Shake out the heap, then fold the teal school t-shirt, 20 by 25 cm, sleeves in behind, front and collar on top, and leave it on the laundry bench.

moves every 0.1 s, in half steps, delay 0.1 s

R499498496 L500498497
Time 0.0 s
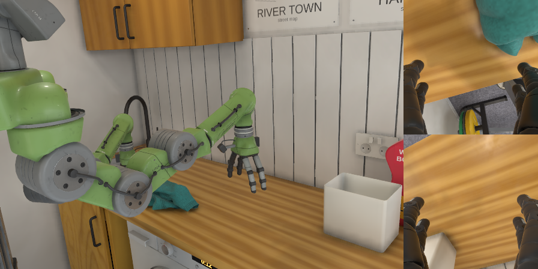C516 R528618524500600500457500591126t518426647i518574647m482574647r482426647e478570467 L415647603500600500542500409126t518574647i518426647m482426647r482574647e395604531

R499498493 L500498494
R501498486 L504498492 B501502502
R502500477500502500500 L510498487500502500500 B502504505
R504500471500504500500 L514498483500504500500 B503505508
R506500464500504500500 L516500479500504500500 B504507510
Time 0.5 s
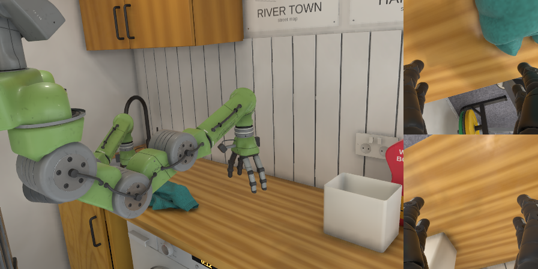C516 R528618523500600500458500591126t518426647i518574647m482574647r482426647e477571467 L415646602500600500542500409126t518574647i518426647m482426647r482574647e394604531

R507498455500504500500 L519498473500504500500 B505509511
R510498447500506500500 L525498468500506500500 B506510513
R509498443500506500500 L528498466500506500500 B507511515
R511500436500506500500 L533498462500506500500 B507512517
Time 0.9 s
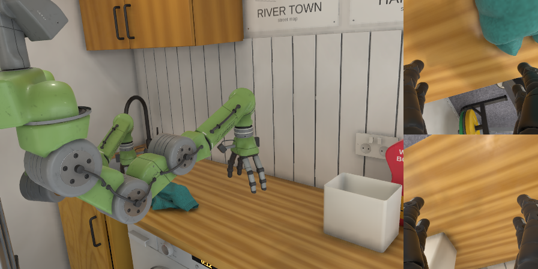C516 R528618524500600501458500591126t518426647i518574647m482574647r482426647e476574468 L415647602499600500542500409126t518574647i518426647m482426647r482574647e392604531

R514500433498506501500 L535498460499506498500 B508513518
R514498430498508501500 L533500459499508498500 B508514519
R515498427498508501500 L535500458500508500500 B508515519
R512500427498508501500 L536498456500508500500 B508515519
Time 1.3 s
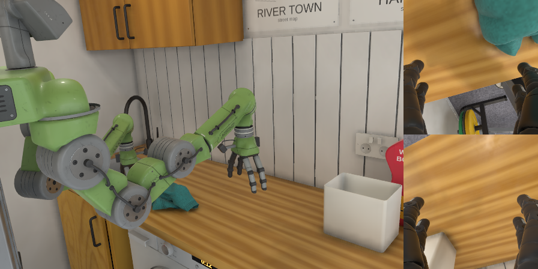C516 R528618524500600501457499591126t518426647i518574647m482574647r482426647e475577470 L415647602500600500542500409126t518574647i518426647m482426647r482574647e389604532

R513498426499508498500 L534498456499508498500e501504476 B509514519
R515498427499508498500 L534498456499508498500e500504479 B508514519
R516500432498506501500 L535498458500506500500e503504482 B508514519
R513500434498506501500 L533498462500506500500 B507513518
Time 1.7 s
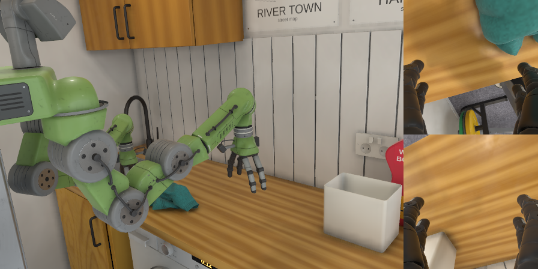C516 R528618524501600501457500591126t518426647i518574647m482574647r482426647e473578473 L415646602500600500542500409126t518574647i518426647m482426647r482574647e385605534

R511500441498506501500 L528500466499506498500 B507512516
R510498447498506501500 L525498468499506498500 B506511514
R508498451500506500500 L522498471500506500500 B506509513
R508500459500504500500 L521500475500504500500 B505507511
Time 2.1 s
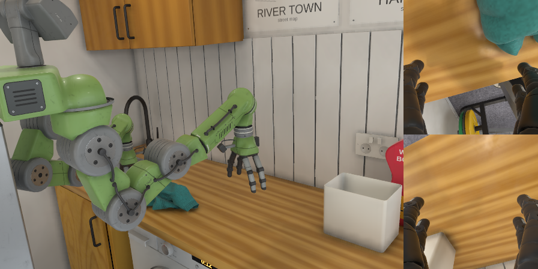C516 R527617525500600500457500590126t518426647i518574647m482574647r482426647e472579476 L415646603500600500542500409126t518574647i518426647m482426647r482574647e382605536

R507500465 L516498479 B504506509
R505498475498502501500 L513498484500502500500 B502505506
R501498483 L507498489 B501503504
hold
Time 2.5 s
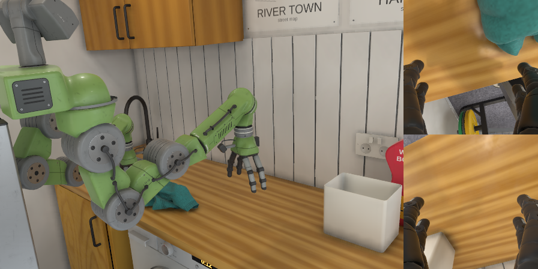C516 R527618525500600500457500590126t518426647i518574647m482574647r482426647e471579477 L415647603500600500543501410126t518574647i518426647m482426647r482574647e380605536

hold
hold
R500500497
hold
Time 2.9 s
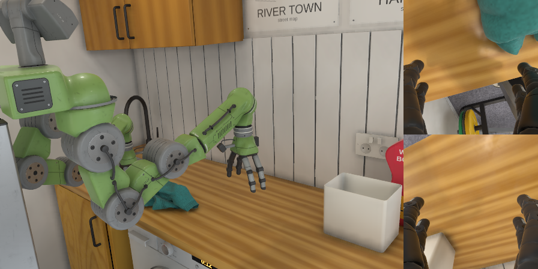C516 R527618524500600500457500590126t518426647i518574647m482574647r482426647e471579477 L414646603500600500543500410126t518574647i518426647m482426647r482574647e380605536

hold
hold
hold
B501501501
B501503503
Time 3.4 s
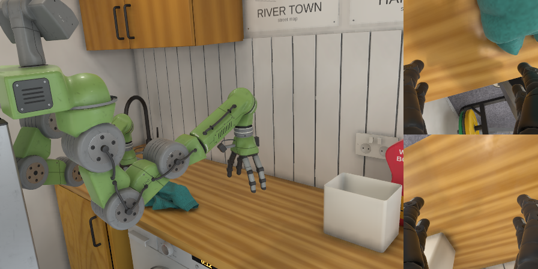C516 R527618524500600500457500590126t518426647i518574647m482574647r482426647e471579477 L414646603500600500543500410126t518574647i518426647m482426647r482574647e380605537

B502504506
B503505508
B505507510
B505508510
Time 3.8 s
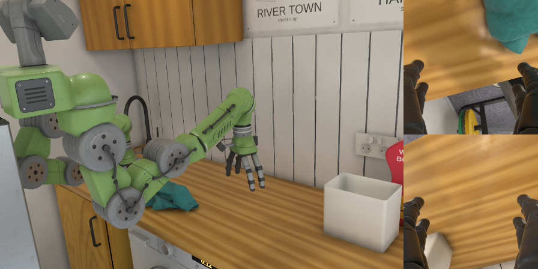C516 R526618529500600500455500589126t518426647i518574647m482574647r482426647e471579482 L412646605500600500545501410126t518574647i518426647m482426647r482574647e379605539

B505509511
B505509512
B505509513
B505508512
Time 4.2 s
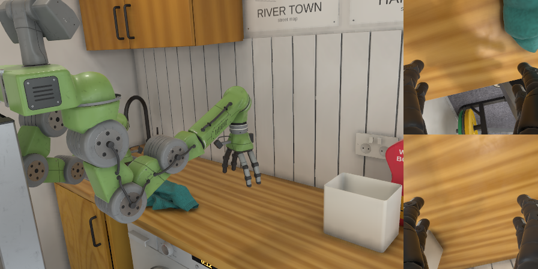C516 R524618538500600500452500588126t518426647i518574647m482574647r482426647e470579489 L407646610500600500548500412126t518574647i518426647m482426647r482574647e376605543

B505508510
B504507509
B503506507
B502504505
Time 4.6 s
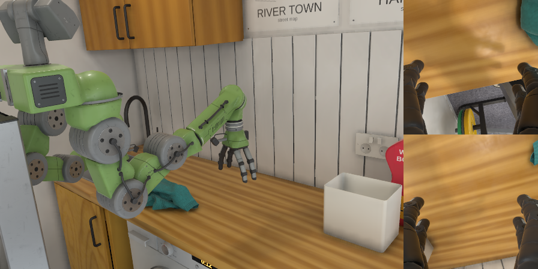C516 R521618546500600500450500586126t518426647i518574647m482574647r482426647e469579494 L402646614500600500550500413126t518574647i518426647m482426647r482574647e373605546

B501502503
hold
hold
hold
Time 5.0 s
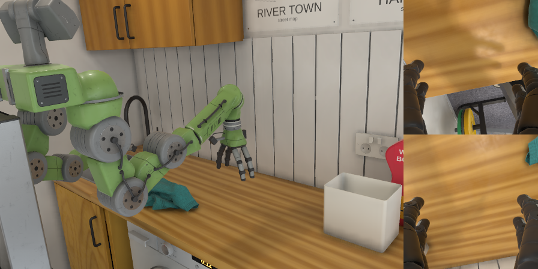C516 R520618547500600500449500586126t518426647i518574647m482574647r482426647e469579495 L401646615500600500551500414126t518574647i518426647m482426647r482574647e373605546

hold
hold
hold
hold
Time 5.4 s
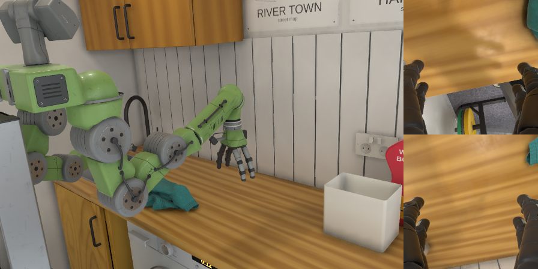C516 R520618547500600500449500586126t518426647i518574647m482574647r482426647e469579495 L401646615500600500551500414126t518574647i518426647m482426647r482574647e373605546

hold
hold
hold
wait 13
R495498497502496499500 L501490502503514497500
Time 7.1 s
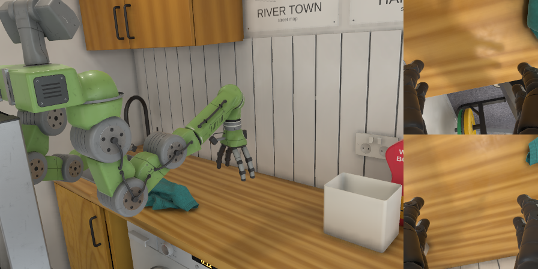C516 R520618547500600500449500586126t518426647i518574647m482574647r482426647e469579495 L401646615500600500551500414126t518574647i518426647m482426647r482574647e373605546

R489498496503492497500 L504482507505528496500
R483496496506486495500e493504495 L507472515508544494500e506522516
R481496496505482493500 L510466518512558492500e507526520
R481498496506480492500 L510462521515564493500e505514519
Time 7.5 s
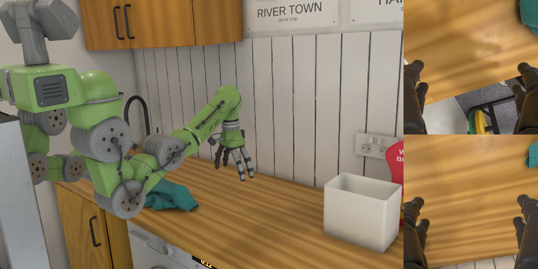C516 R518617547502600503443499582126t518426647i518574647m482574647r482426647e466581493 L402642618504600504529503404126t518574647i518426647m482426647r482574647e374608548

R481498496506478492500 L511462519515564496500e505504519
R481498496505478493500 L510464518515564496500e505506519
R479498497503478495500 L511468517514566498500e504504517
R480498498503478495500 L510472515514564501500e504500515
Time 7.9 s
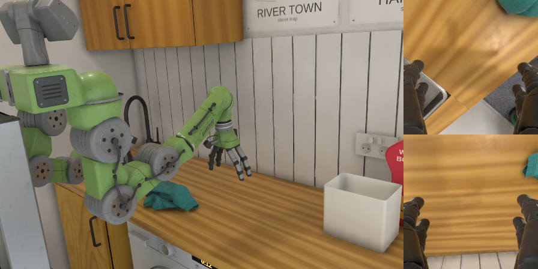C516 R514617547507599507431499572126t518426647i518574647m482574647r482426647e462587490 L405635622511599512483513402126t518574647i518426647m482426647r482574647e374609552

R483498499502478493500 L510474512515564503500e505502512
R486500499502478493500e492524496 L508480509514564504500e502496509
R484500500502476493500e493524498 L506482508514564507500e501492504
R484498500500476494500e496510498 L505482506514564507500e503496510
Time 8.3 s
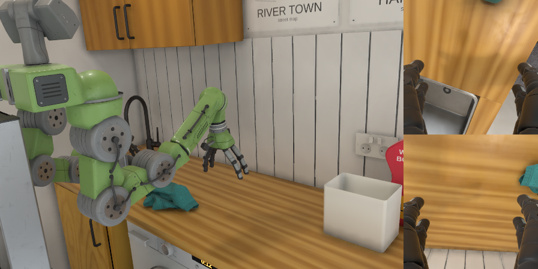C516 R511617547510599511420502560126t518426647i518574647m482574647r482426647e459592489 L407630625514598515440521423126t518574647i518426647m482426647r482574647e375608553

R484498500500476494500 L507482505514566507500e505500512
R486500499500476494500 L507484505512564508500e505496512
R485500497502476493500 L507486505513564510500e505498509
R484500500502476493500 L507486505515564508500e505498509
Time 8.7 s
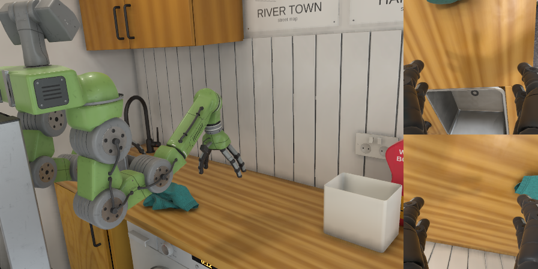C516 R508617547513598513411505545126t518426647i518574647m482574647r482426647e457594487 L409627627516597517411522461126t518574647i518426647m482426647r482574647e376608555

R484500500499476493500 L507486505515564508500e504498507
R486498499499476493500 L507484505515564511500e504494507
R486498499499476493500 L505486503515564511500e505496509
R484502500499476493500 L505488503515564511500e504498507
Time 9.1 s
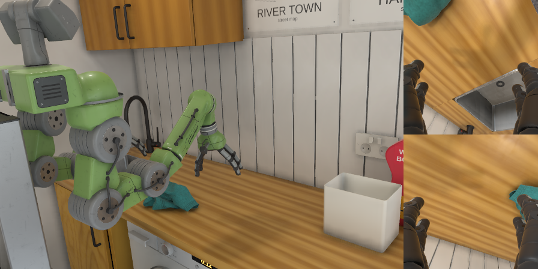C516 R505617548515597516405510528126t518426647i518574647m482574647r482426647e454596486 L410624628518597519402517508126t518574647i518426647m482426647r482574647e376607557

R486500502499474493500 L505488503515564511500e502496506
R487500500499474493500 L505488503515564511500e504496507
R487500500499474493500 L505488503515564511500e504498507
R487500500499474493500 L506490500515564511500e504498507
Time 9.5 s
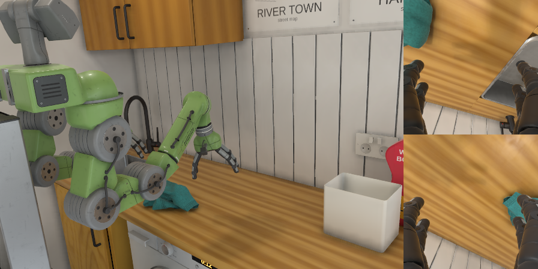C516 R503617548517597518402516510126t518426647i518574647m482574647r482426647e452598484 L411622630519596520415506553126t518574647i518426647m482426647r482574647e377606558

R487498500498474491500 L506490500515564511500e504498505
R487500500496474493500 L506490500516562513500e504498505
R487500500496474493500 L504490502516562513500e504496505
R488500502496474493500 L506492500516564513500
